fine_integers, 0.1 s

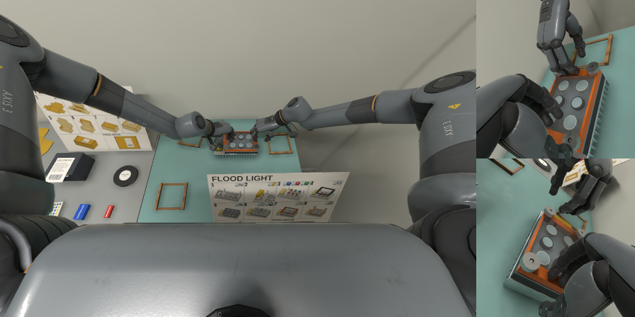R 546 -110 82, 2 2 -100, 16 99 2, 31, tips 17 23 123, 26 70 124, 6 71 125, -13 40 67. L 502 54 119, 1 -2 -100, -72 69 -2, 35, tips 17 -21 124, 26 -72 125, 6 -72 124, -13 -41 66. Base. Head 0 62. Camera 111 0 696, 47 0 -88, 0 -100 0
54612,-10958,8216,2478,31135,288,3147,1702,2259,12333,2565,7030,12448,560,7081,12478,-1307,3979,6657,50225,5408,11863,12259,-28889,395,3450,1680,-2129,12372,2585,-7236,12454,560,-7222,12441,-1314,-4060,6648,0,0,0,-14,10804

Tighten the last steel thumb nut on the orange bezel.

54547,-11228,7023,2499,31141,-52,3443,1704,2263,12334,2665,7704,12562,560,7042,12504,-1354,3975,6669,50442,5617,11651,14756,-27761,271,3450,1695,-2102,12364,2542,-7289,12450,560,-7310,12519,-1327,-4057,6634,-2,0,0,-18,10788
